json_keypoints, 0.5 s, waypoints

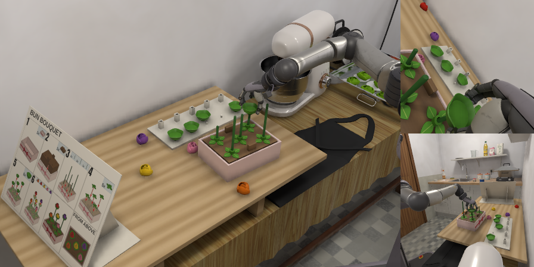R 458 -378 269, 4 0 -100, 64 -77 3, 41, tips 13 10 104, 20 64 105, 5 63 105, -9 36 47. Base. Camera 870 934 1167, -15 -79 -59, -99 17 2
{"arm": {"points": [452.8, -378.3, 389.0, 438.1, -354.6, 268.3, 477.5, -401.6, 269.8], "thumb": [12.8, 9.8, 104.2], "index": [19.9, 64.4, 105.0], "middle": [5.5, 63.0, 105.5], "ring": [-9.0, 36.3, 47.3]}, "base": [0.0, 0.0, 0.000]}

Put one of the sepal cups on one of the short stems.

{"arm": {"points": [453.5, -379.8, 384.2, 442.9, -361.2, 263.8, 473.2, -397.2, 264.8], "thumb": [13.0, 17.4, 103.5], "index": [19.5, 60.0, 104.7], "middle": [5.2, 60.2, 104.4], "ring": [-9.1, 35.5, 48.0]}, "base": [0.4, 0.2, 0.000]}
